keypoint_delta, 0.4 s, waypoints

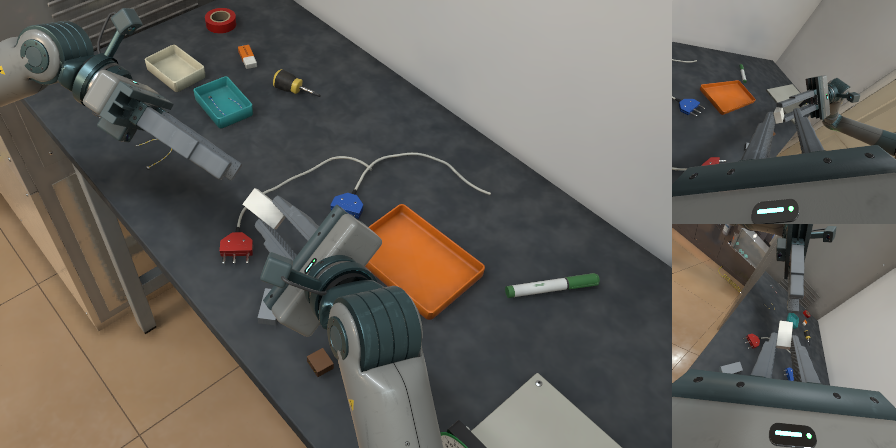R -73 641 548, -42 37 83, 61 -57 56, 24. L -136 603 598, 83 30 -48, -13 -73 -67, 36. Camera 829, 0 77 64, 100 0 0

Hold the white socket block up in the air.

R502491501503482510471507483 L535515480500502499499502499
